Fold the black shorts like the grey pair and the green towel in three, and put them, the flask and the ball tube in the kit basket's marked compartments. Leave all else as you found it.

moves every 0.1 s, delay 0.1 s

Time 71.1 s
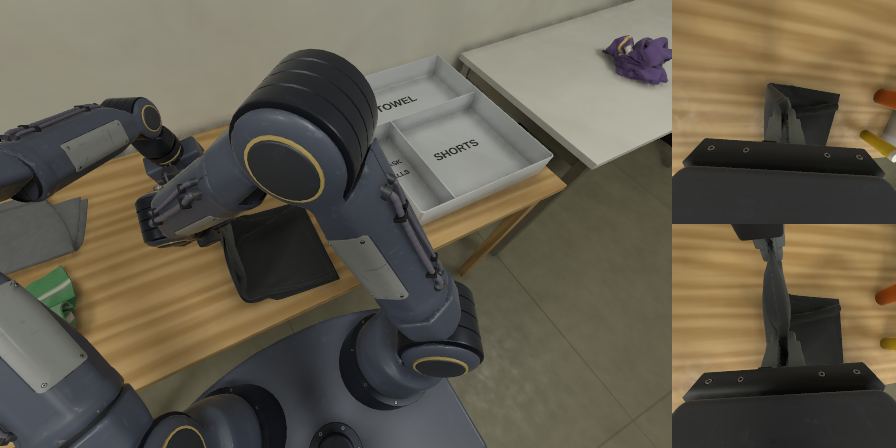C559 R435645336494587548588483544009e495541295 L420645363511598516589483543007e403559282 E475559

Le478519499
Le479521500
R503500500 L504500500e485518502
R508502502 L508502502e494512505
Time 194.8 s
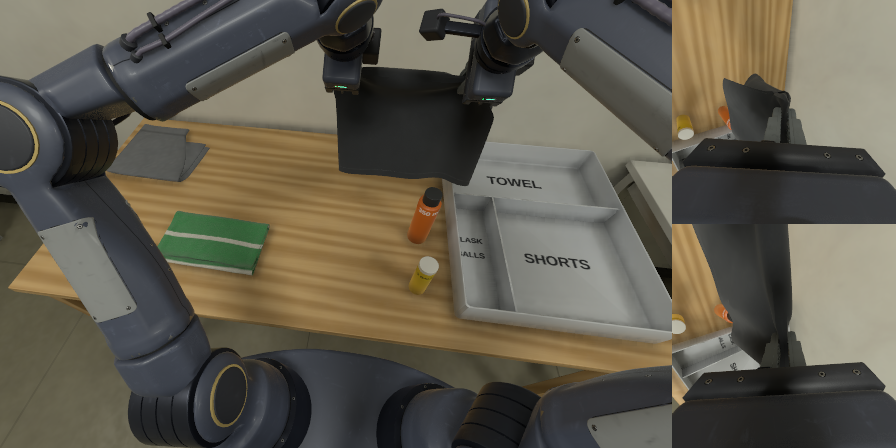C555 R552568368508574566509433574011e572530255 L505568374508575566509434574009e431546307 E508555

B500426501
B500425501
B501424501
B501424501
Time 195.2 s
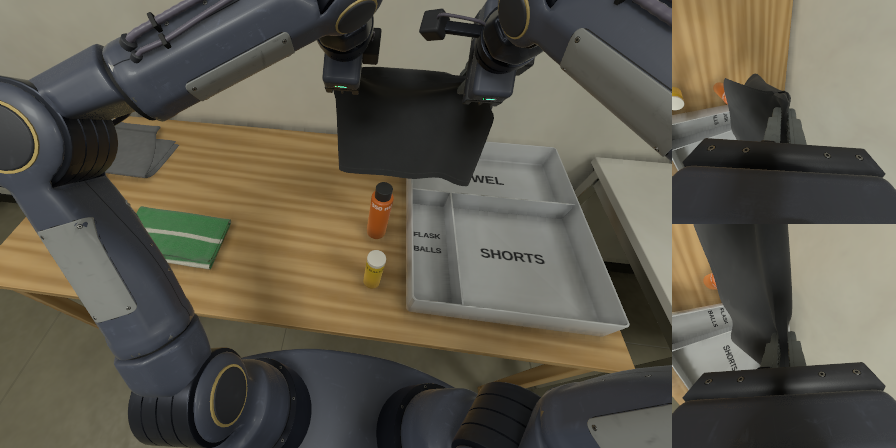C555 R552568368508574566509433574011e572530255 L505568374508575566509434574009e431546308 E508555

B500426501
B500429500
R498498498 B500431500
B500434501
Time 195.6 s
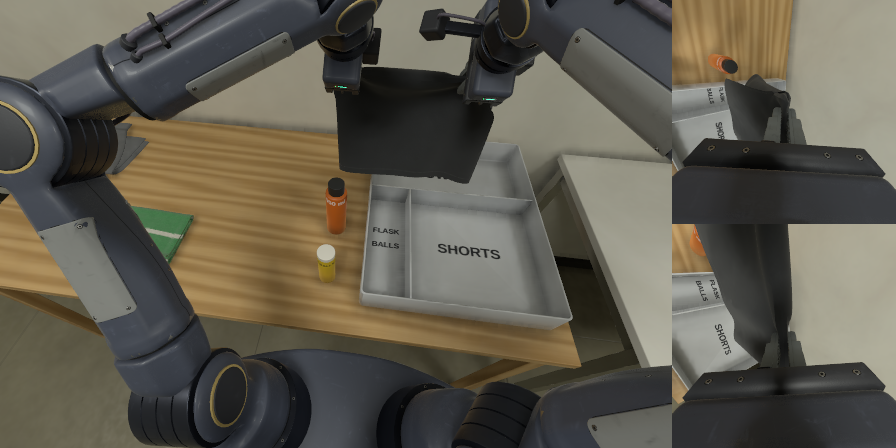C555 R552568368508574566509433574011e572530255 L505568374508575566509434574009e430546308 E508555

B500438501
B500444501
B500449500
B500454500
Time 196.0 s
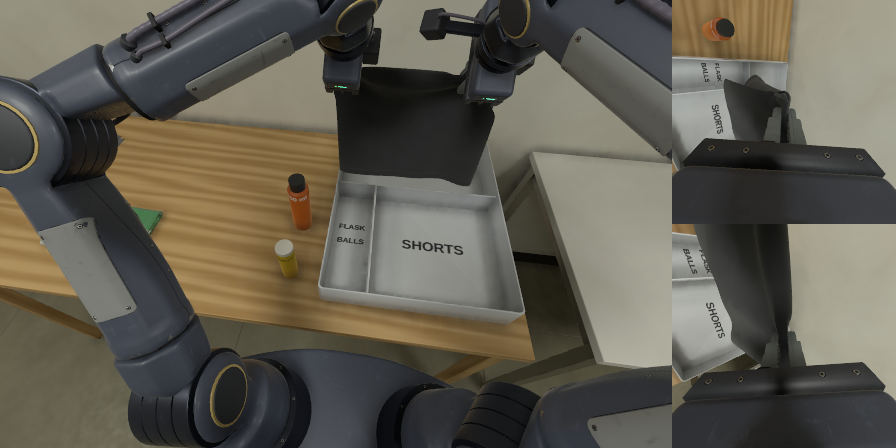C555 R552568368508574566509433574011e571530255 L505568374508575566509434574009e430546308 E508555

L498499499 B501460500
B501465501
B500472501
B500479500
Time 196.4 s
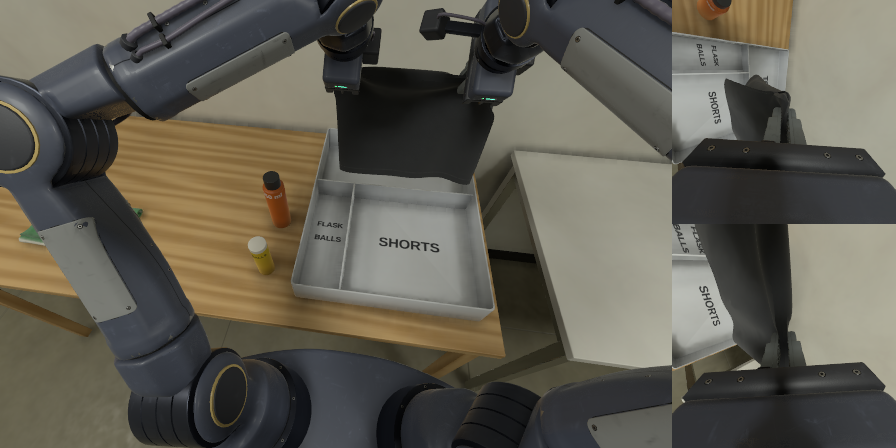C555 R552568368508574566509433574011e571530255 L505568374508575566509434574009e430546307 E508555

B500486500
B500492500
hold
hold
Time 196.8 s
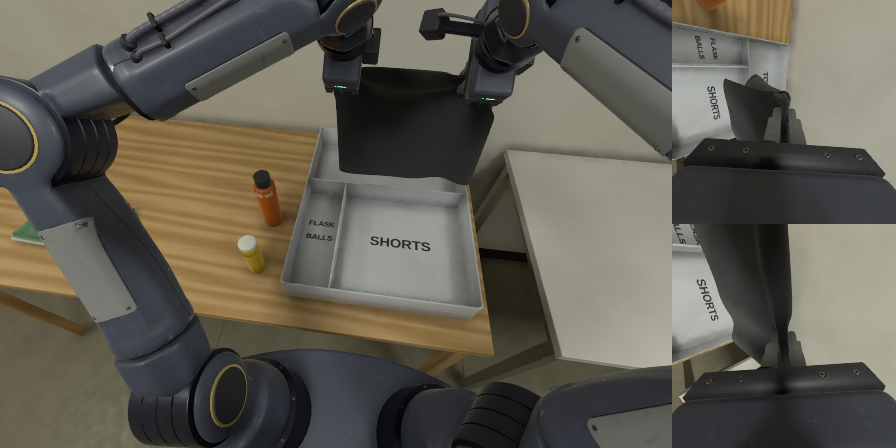C555 R552568368508574566509433574011e571530255 L505568374508575566509434574009e430546308 E508555

hold
hold
hold
hold
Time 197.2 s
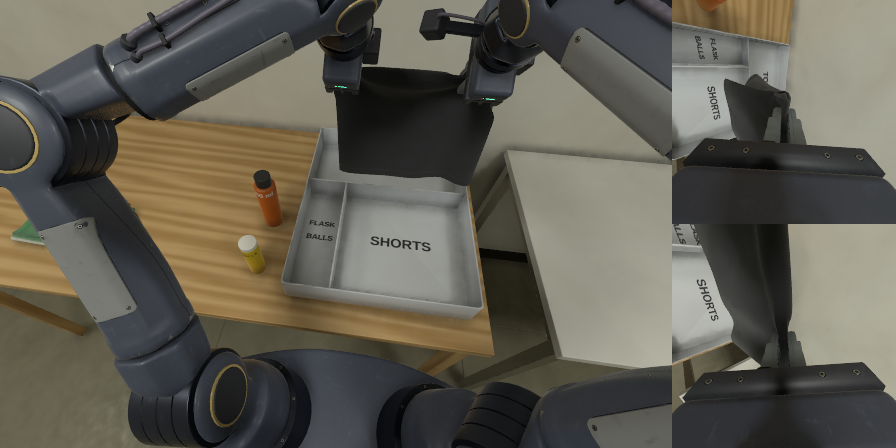C555 R552568368508574566509433574011e572530255 L505568374508575566509434574009e431546308 E508555

hold
hold
hold
hold
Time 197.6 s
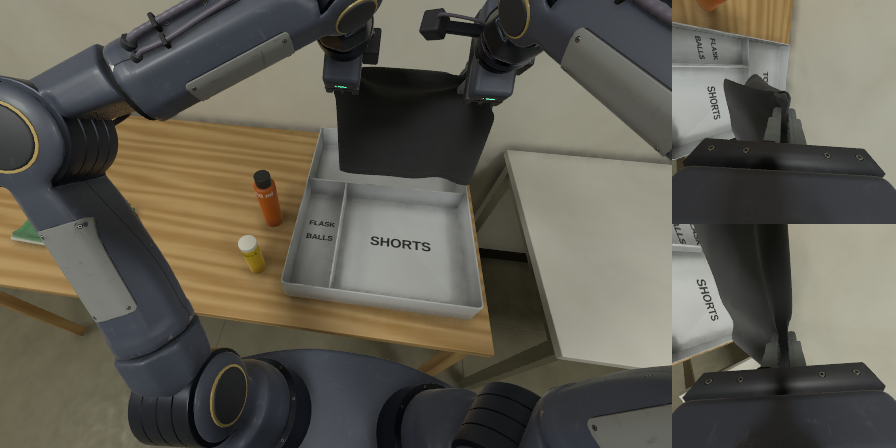C555 R552568368508574566509433574011e572530255 L505568374508575566509434574009e431546308 E508555

hold
R502503502 L502503502
R505506505 L505506505500500500500
R507508507499500500500 L507508507
R507508506 L506508507499500500500
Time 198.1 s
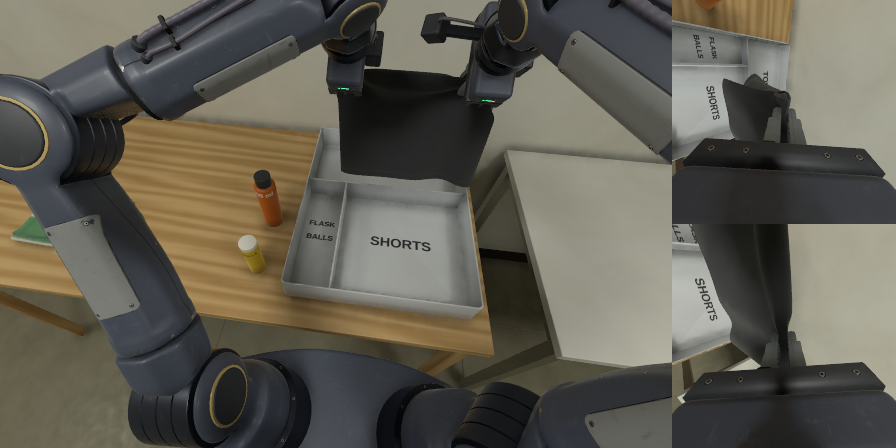C555 R553570370508575566509434574011e571530256 L507570376508575566509434574009e432547310 E508555

R507508506 L506508507
R507509507500501500500 L506509507
R507510508499501500500 L507510508500500500500
R507511508 L507511509
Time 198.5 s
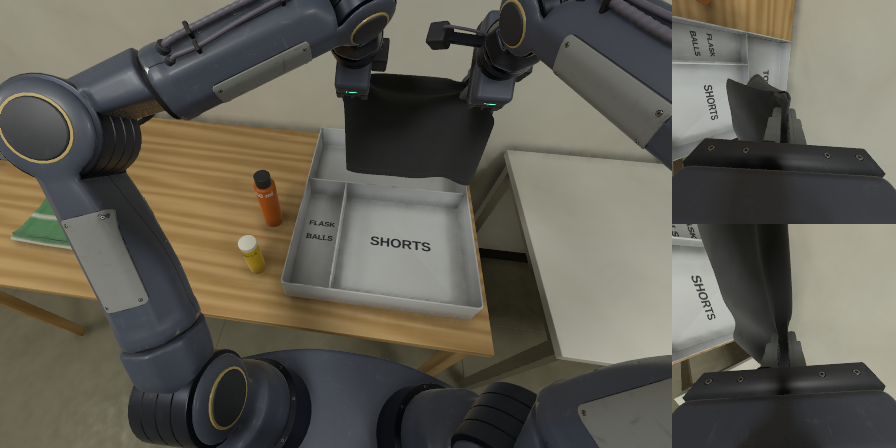C555 R556574374508576565510435575011e570530259 L509574380508576565510435575009e435549313 E508555

R508511508 L508511509499501500500
R508512508499500500500 L508512508
R508513508 L508514509499500500500
R508515509499500500500 L507515509e507510513
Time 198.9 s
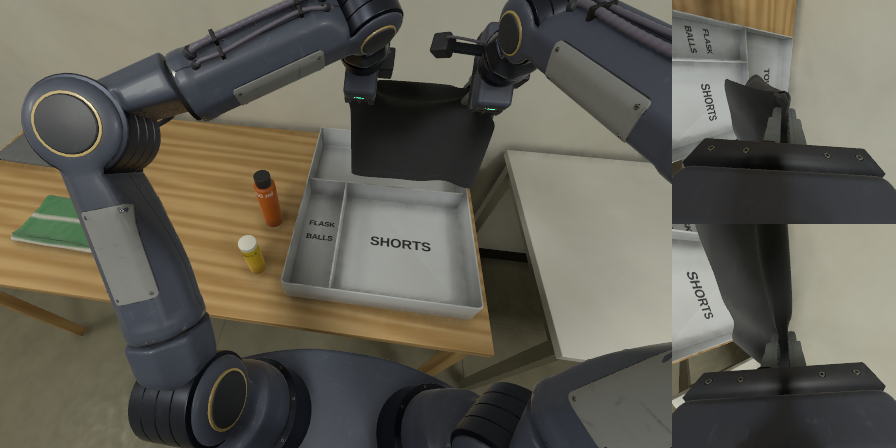C555 R559579377508577564510436576011e569531262 L513579383508577564510436576009e437551316 E508555

R508516509499500500500 L507516509499500500500
R508517509499501500500 L508517509
R507517508499501500500 L507517509499500500500
R506518508 L506517509
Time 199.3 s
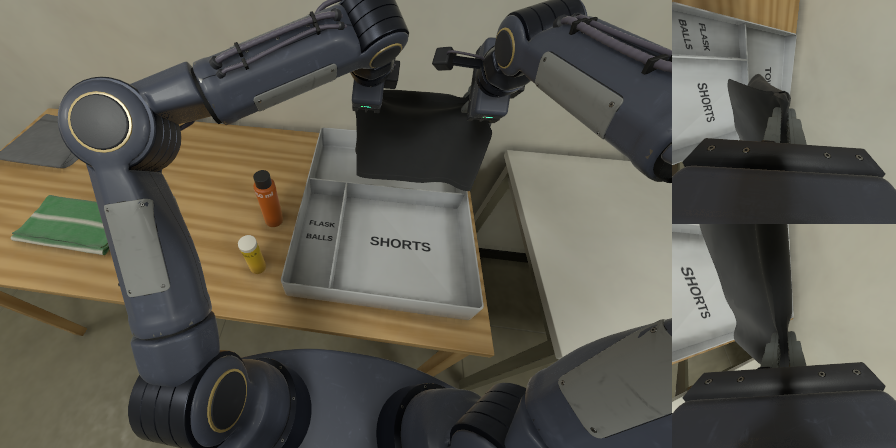C555 R563588382508578562511437577010e567532268 L516588388508578562510437577009e441556322 E508555

R506519508499500500500 L505519508499501500500
R505520507498500500500 L505520508499501500500
R504520507498500500500 L504520507498500500500
R504520506498500500500 L503520506498500500500e504513511
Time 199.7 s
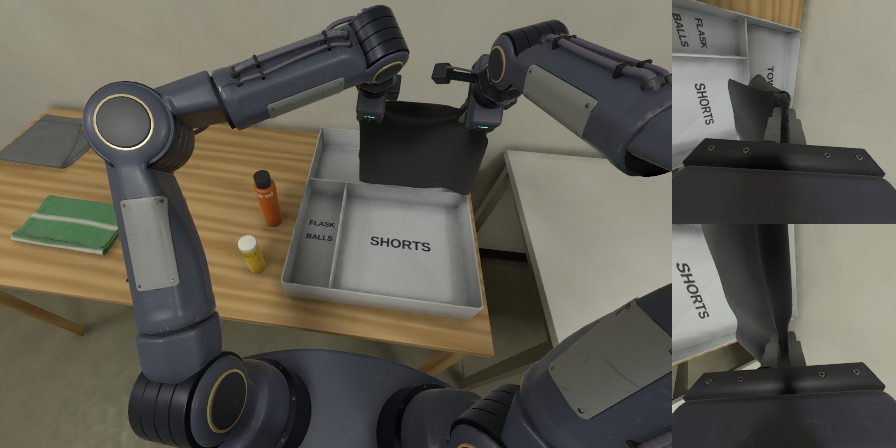C555 R565596386508579560511439579010e566533273 L518596392508579560511439579009e443559325 E508555

R503520506498500500500 L503521506498500500500
R503521506497500500500 L503522506497500500500
R503521506497500500500 L503521506497500500500
R503520505498500500500 L503520504498500500500
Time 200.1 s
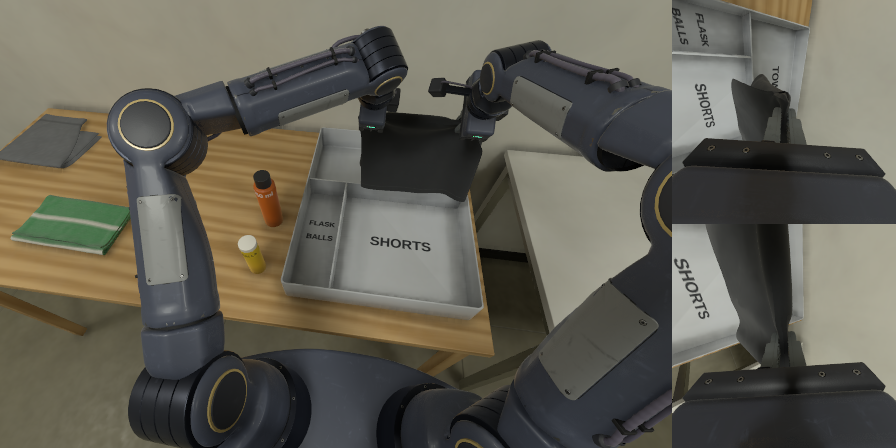C555 R567606389508582557511443581010e566535279 L520606395508582557511443581009e444564329 E508555

R503520504498500500500 L502519504498500500500
R502519503498500500500 L502519504498500500500
R502517503498500500500 L501518504498500500500
R501517503498500500500 L501517503498500500500e503511507
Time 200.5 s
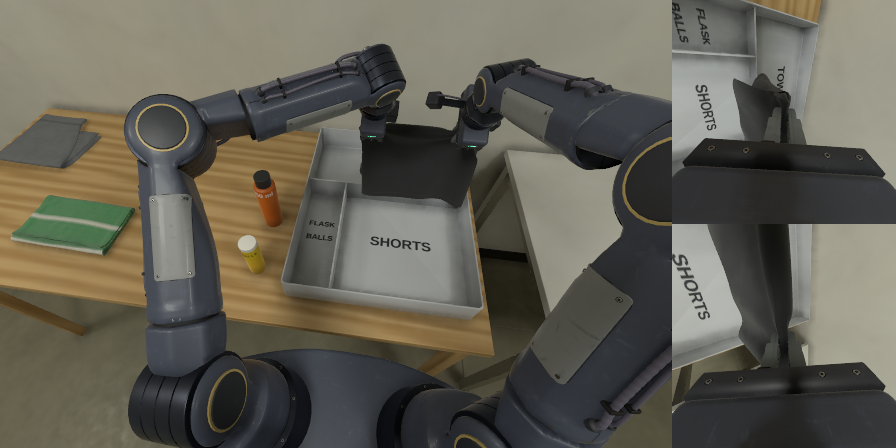C555 R568614391508584554511445583010e565538285 L521614397508584554511445583009e446568331 E508555

R501517502 L501516502e503511507
R501516502498500500500 L501516501499500501500e503510506
R501514501 L500515501498500501500
R501514501498500500500 L500514501
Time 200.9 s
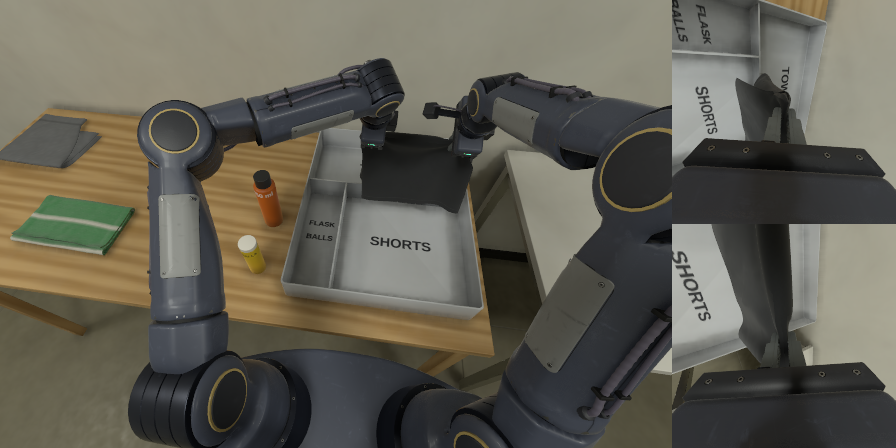C555 R568621392507585552511447584010e565540289 L522621399507585552512447584009e447571334 E508555

R500514500 L500513501499500500500
R500512501499501500500 L500512500499500500500
R500512500499500501500 L500512500498500500500
R500511500499500500500 L500511500
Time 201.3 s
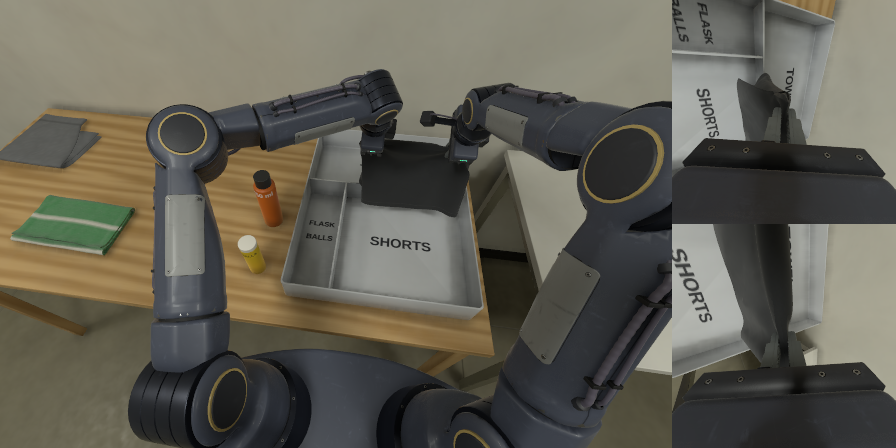C555 R568627393507586550512449585010e565542292 L522627399507586550512449585009e447574335 E508555

R500507499499500500500 L500507499
L499502499
hold
hold
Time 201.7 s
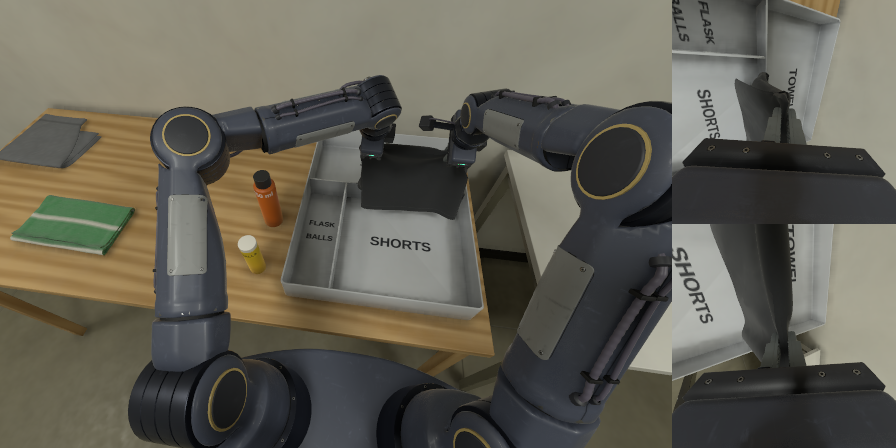C555 R568629393507587549512450586010e565543293 L522629399507587550512450586009e447575335 E508555

hold
R500499499
hold
hold
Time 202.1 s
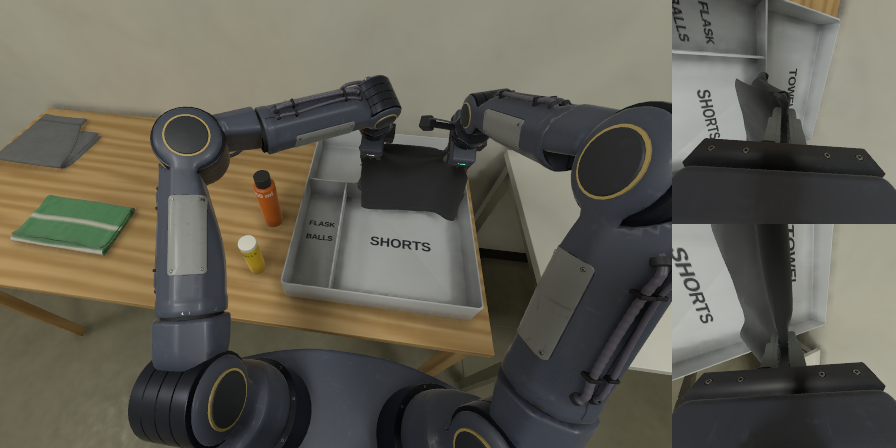C555 R568629393507587549512450586010e565543293 L522629399507587550512450586009e447575335 E508555

hold
hold
hold
hold
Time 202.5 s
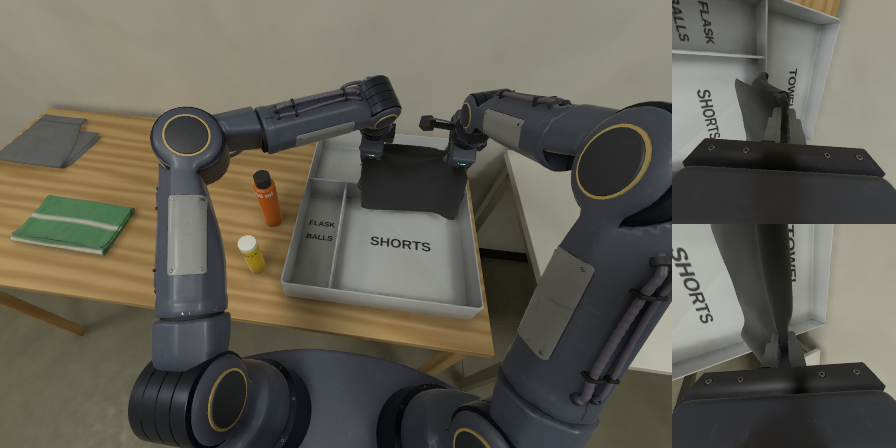C555 R568629393507587549512450586010e565543293 L522629399507587550512450586009e447575335 E508555

hold
hold
hold
hold
R500503498 L499503497499500500500
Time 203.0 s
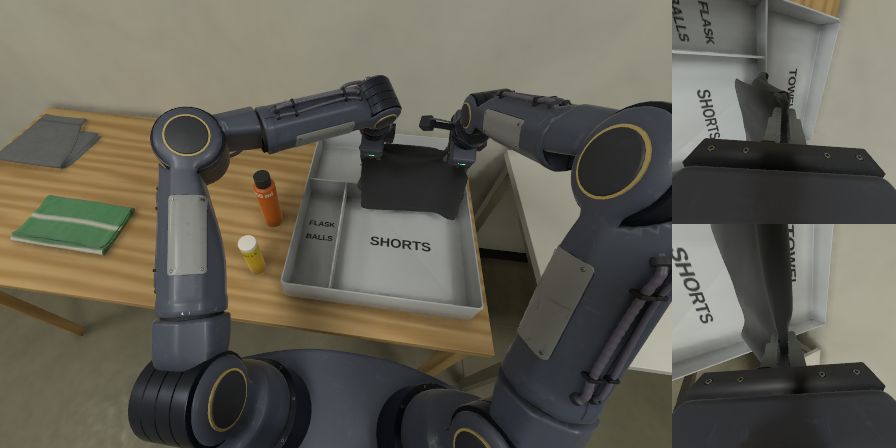C555 R568629393507587549512450586010e565543293 L522629399507587550512450586009e447575335 E508555

R500507496499500500500 L499507496
R500510495 L499509496499500500500
R499509495499500500500 L500509495499500500500
R500509495498500500500 L499509494498500500500e499508504
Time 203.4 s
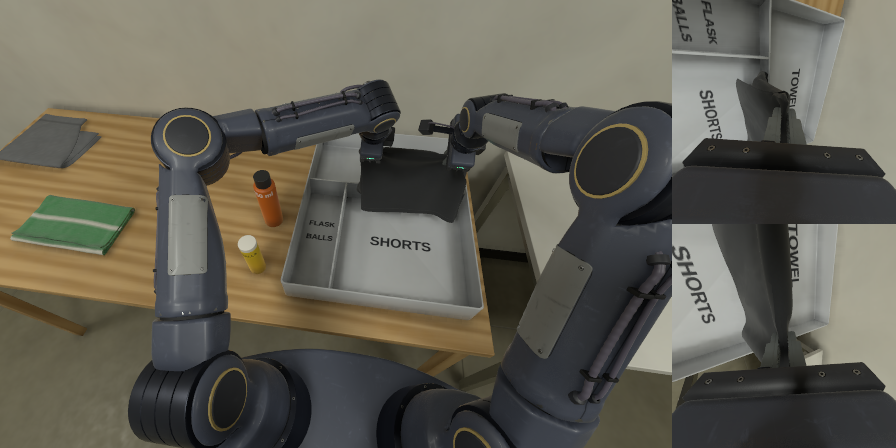C555 R568633392507587548512451586010e565543294 L522632398507587548512451586009e447576336 E508555

R500509494 L499509494
R499509494499500500500 L499509494498500500500
R499509492498500500500e496502503 L499509493
R499509492 L499509492498500500500
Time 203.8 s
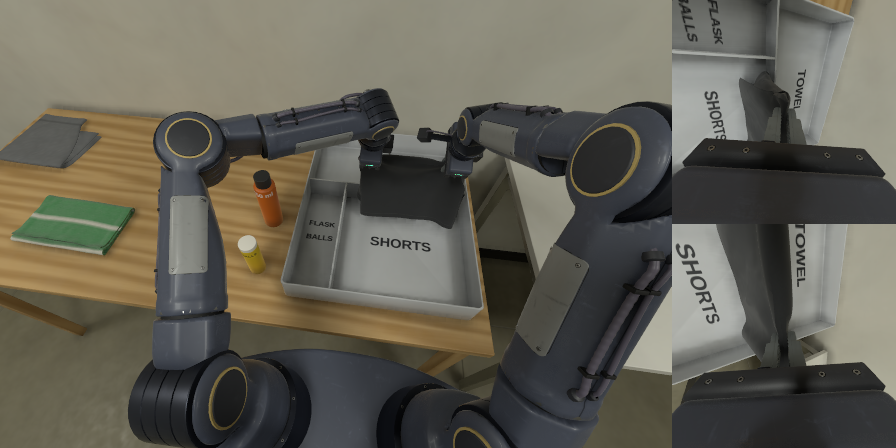C555 R568637390507588546512453588010e565544295 L522637396507589546512454588009e446578337 E508555

R499509491498500500500 L498509492498500500500
R498509490498500500500 L498509490498500501500
R498509489498500500500 L498509489498500501500
R498510487498500501500 L498509487498500500500
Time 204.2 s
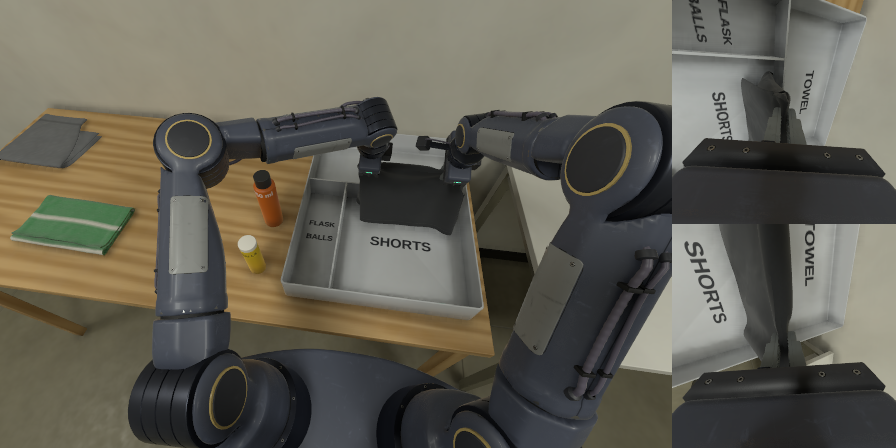C555 R568641386506590544512456589010e564544295 L521641393506590543513456589008e446578337 E508555

R498510486497500501500 L498510486498500500500
R498510485 L497510485497500500500
R498510485497500500500 L497510485497500500500
R497510485497500500500 L497510485497500501500
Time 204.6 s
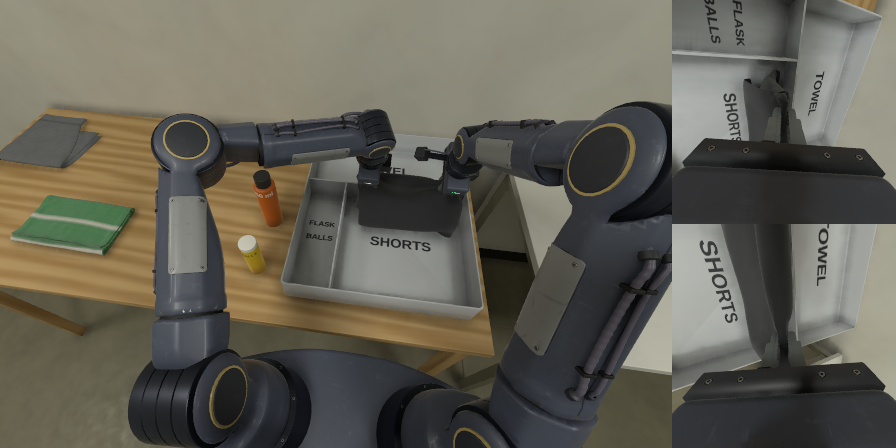C555 R567646381505591541513459590010e565544295 L520646388506591540513460591008e444579337 E508555

R497511484497500500500 L497511484497500501500e497505502
R498511483497500500500 L498511483e497506502
R498511484497500500500 L497511483498500500500
R497511483497500500500 L498511482497500500500
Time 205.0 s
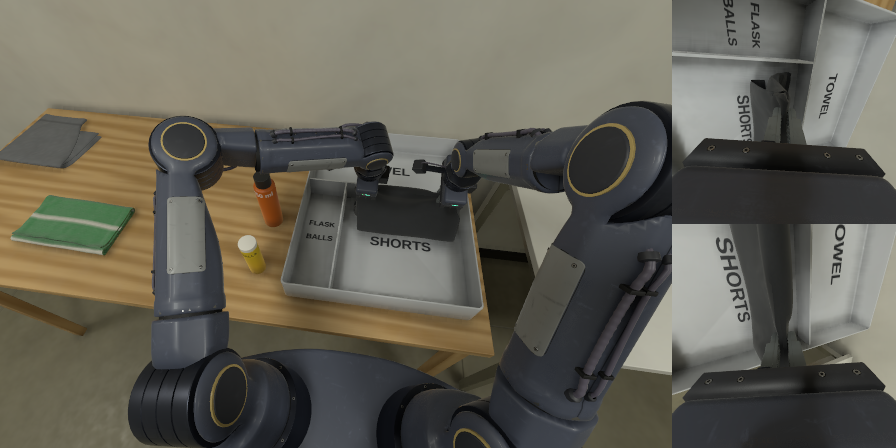C555 R566650376505593537513463592010e564544295 L520650382505593537513463592008e443580337 E508555

R497511482497500500500 L497511483496500500500
R498511482497500501500 L497512483497500501500
R498512482497501501500 L497512482497500501500
R498512482 L498512482497500500500
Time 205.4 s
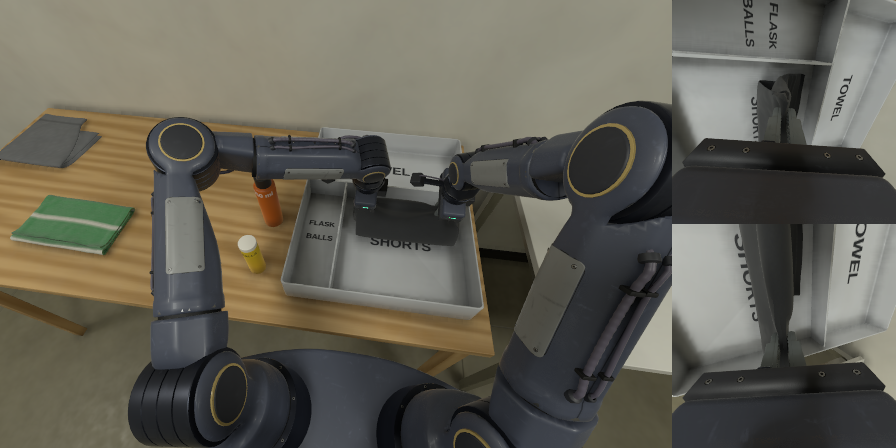C555 R565656368504595532513468594010e564543294 L519656375505594533513467593008e442580338 E508555

R497512483497500500500 L497512482497500500500
R497512483497500500500 L497513482497500500500e498507503
R497512483496500500500 L498512483496500501500e499508503
R497513483496500500500 L497513484496500501500e499508503
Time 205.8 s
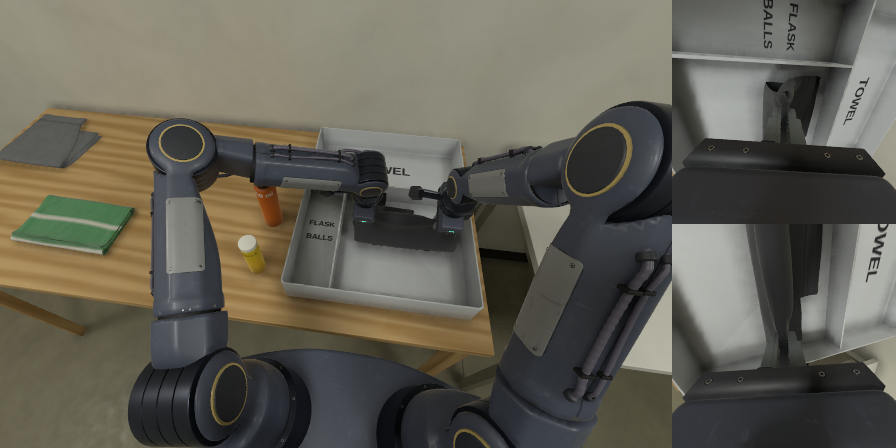C555 R564661361504596528514471595010e563544295 L518661367504596528513471595008e441583338 E508555

R498513484497500501500 L497512484497500501500
R498512485497500501500 L497512484497500500500
R498512484497500500500 L498512485496500500500
R498511486497500500500 L498512486
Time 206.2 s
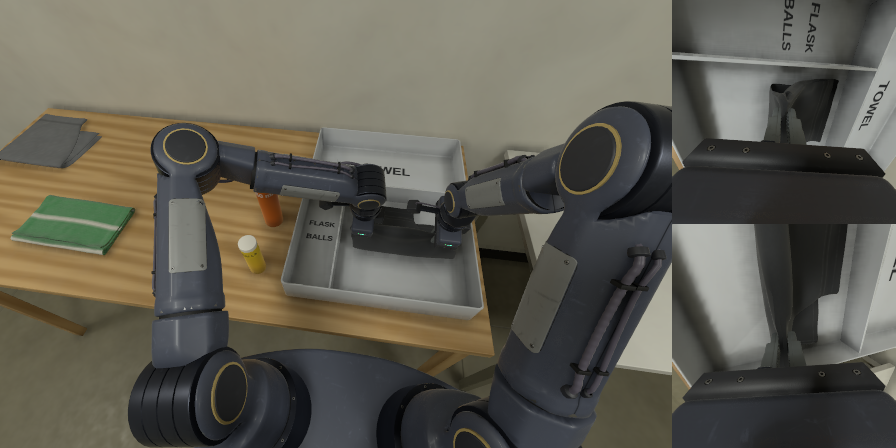C555 R563667355503597523514476596010e563545297 L517667361504597523514476596008e441585339 E508555

R498511486497500500500 L498511486497500501500
R498511487497500501500 L498511487497500501500e506494499
R498511487497500501500 L498511487497500500500e513479494
R498511488497500500500 L498510488497500500500e516475492
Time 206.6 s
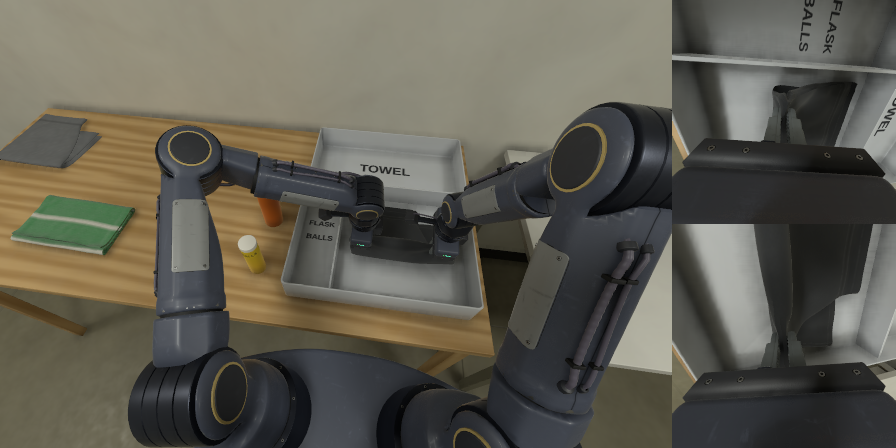C555 R563672349502598519514481597010e564547299 L516672356503598519514481597008e444582338 E508555

R498510489497500500500 L498509489497500500500e515481493
R498510490 L498510490497500500500e512489495
R499509490498500500500 L498509491498500500500e511493497
R499509490498500500500 L499509490498500501500e510497499
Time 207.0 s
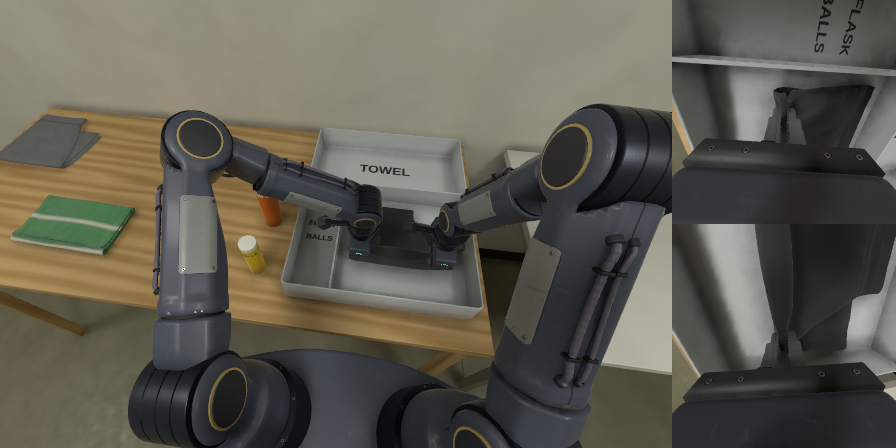C555 R562677345502599516514484598010e563548302 L515677352503599515514485598008e449575336 E508555

R499509491498500501500 L499508491498500501500e509497499
R498509492498500501500 L498509491497500500500e508498499
R498508492498500500500 L498508492e507498499
R499508492498500500500 L498508492498500500500e507500500
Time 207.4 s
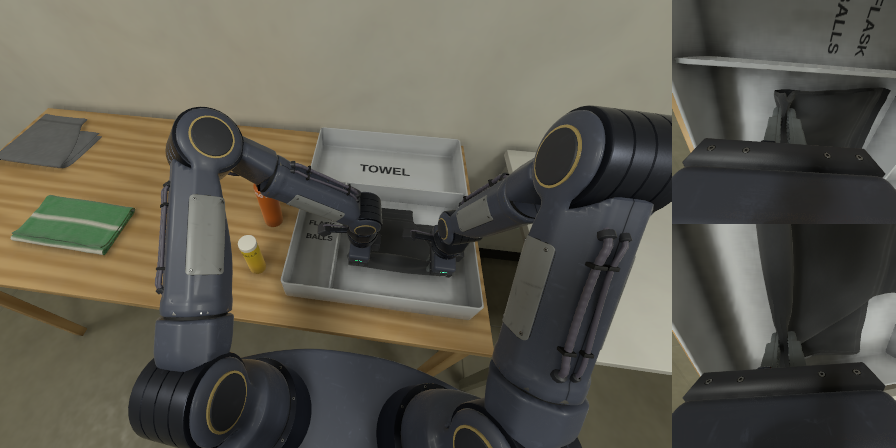C555 R561681342501599513514487598010e563551304 L515681348502599512514488598008e452574335 E508555

R499508492498500500500 L499508493498500500500e507501500
R499508493498500500500 L499508493498500500500e506502501
R499507494498500500500 L499507493498500501500e505502501
R499504496 L499504495
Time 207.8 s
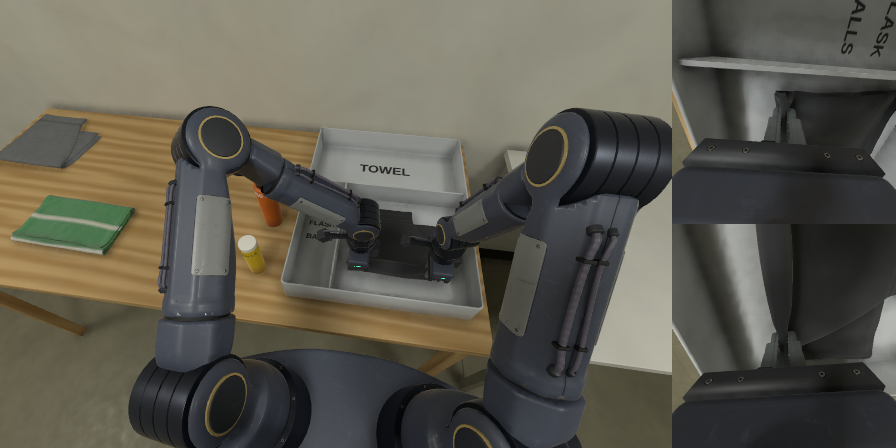C555 R561684339501600510514490599010e562553306 L514684346502600509514491599008e455574336 E508555

L500501498
hold
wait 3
R500500500
L500500500
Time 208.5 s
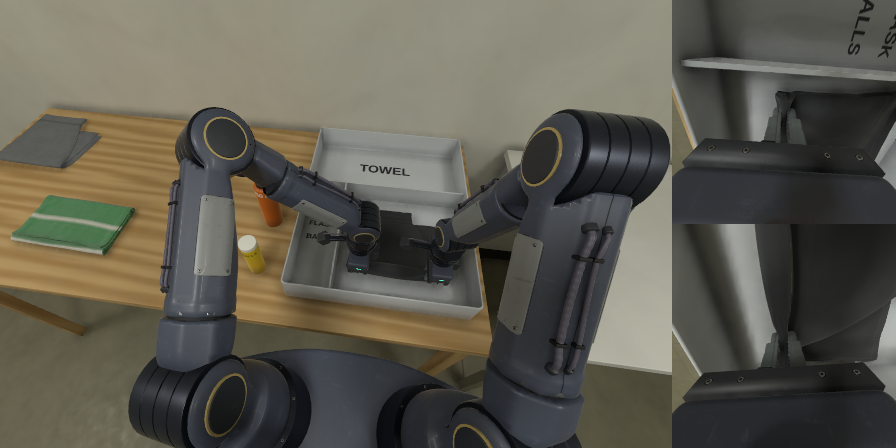C555 R561685339501600509514491599010e562553307 L515685345501600508514491599008e456574336 E508555

hold
R500499499
L499499499
hold
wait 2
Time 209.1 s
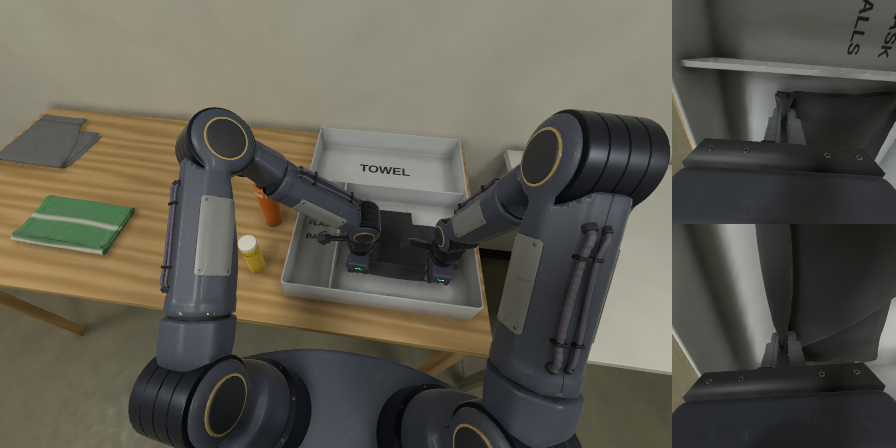C555 R561685339501600509514491599010e563553307 L514685345501600508514491599008e455574336 E508555

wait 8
R500499499500500500540 L499500498500500500540
R500500498500500500540 L499500498500500499540
R499500498500500500540 L499500498500500499540
R499500498500500500540 L499500499500500500540
R500499498500500500540 L499500498500500500540e504496498
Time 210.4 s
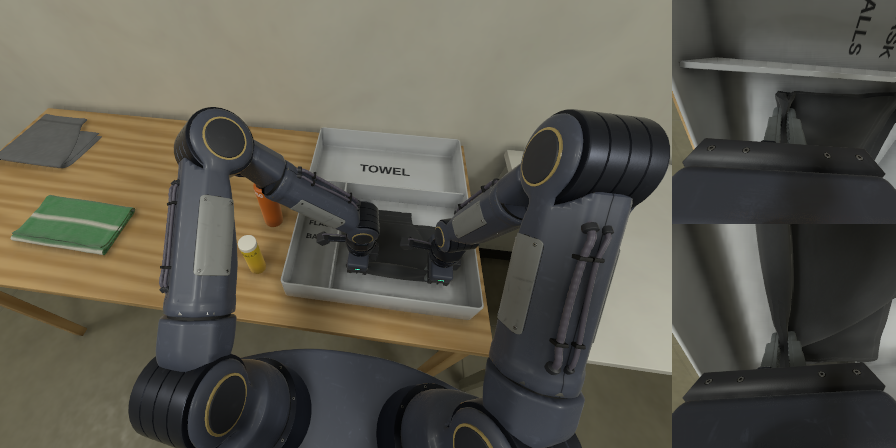C555 R561685339501600509514491599020e563553307 L514685345502600508514491599020e455574336 E508555

R500499498500500500540 L500500498500500500540
L499500498501500500527
R499500498
hold
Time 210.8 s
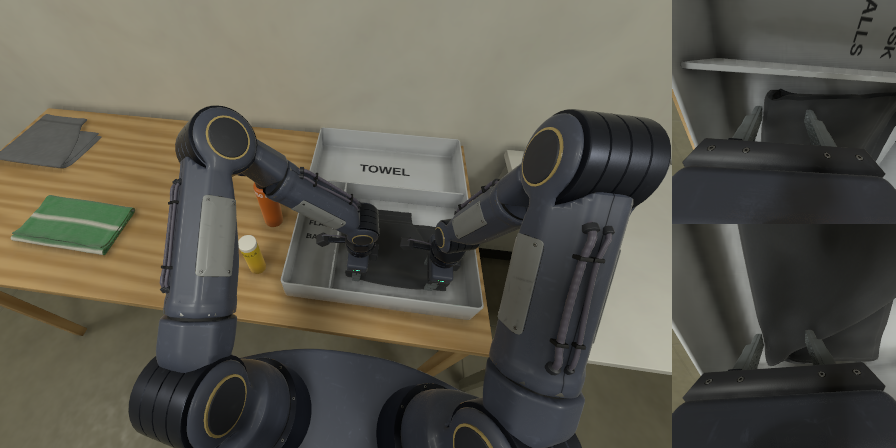C555 R561685338501600509514491599060e563553307 L514686345502600509514491599061e457573335 E508555

hold
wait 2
R500489499 L500488499499501500500
R500478498500501500500 L500478498
R499471498 L500472498500501500500
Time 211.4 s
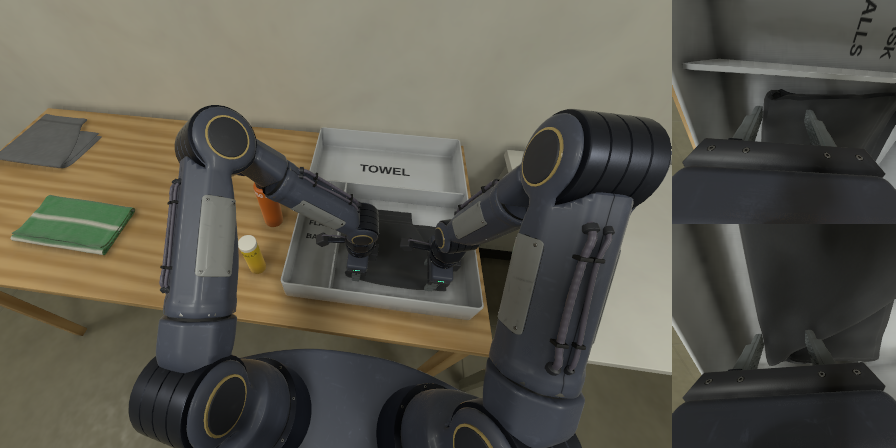C555 R561683338501600509514491599060e563550303 L514683345502600508514492599061e455571333 E508555

R499472498499501500500 L499472497500501501500
R500473499499501500500 L500472499499501501500
R500474499e500486481 L500474499499501500500
R500474499500502500500 L500474499499502500500
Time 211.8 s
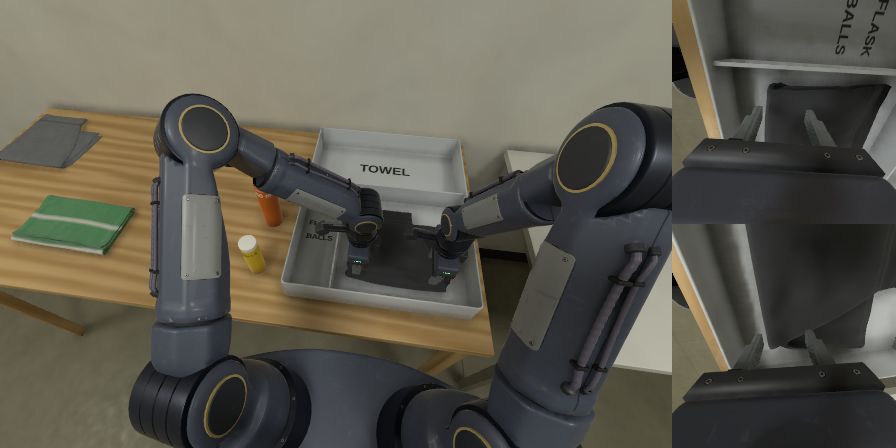C555 R561673338501600508515492598060e564545297 L514673344501600508516492598061e453566331 E508555

R499475499499502500500 L499476499
R499479500500505501500 L499479500500505501500
R499481500501509501500 L498481500501509501500e491496496
R499482500501513501500 L496482500501513501500
